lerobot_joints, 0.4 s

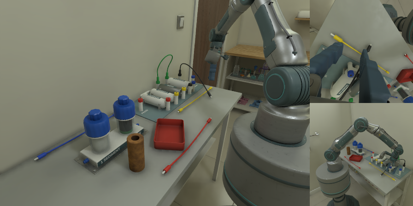R joints 26 42 88 6 64 -73, 540 -221 100, -18 19 -97, -67 70 26, 48. Torso joints 149. Base. Camera -206 664 508, 75 -48 -46, -54 -84 0
{"j1.pos": 25.8, "j2.pos": 41.6, "j3.pos": 88.4, "j4.pos": 5.9, "j5.pos": 63.9, "j6.pos": -73.1, "grip.pos": 54, "t1.pos": 149.3, "forward.pos": 0.0, "left.pos": 0.0, "turn_left.pos": 0.0}

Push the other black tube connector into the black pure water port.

{"j1.pos": 27.0, "j2.pos": 42.0, "j3.pos": 94.6, "j4.pos": -0.5, "j5.pos": 72.2, "j6.pos": -69.3, "grip.pos": 54, "t1.pos": 149.3, "forward.pos": 0.1, "left.pos": -0.1, "turn_left.pos": 0.0}
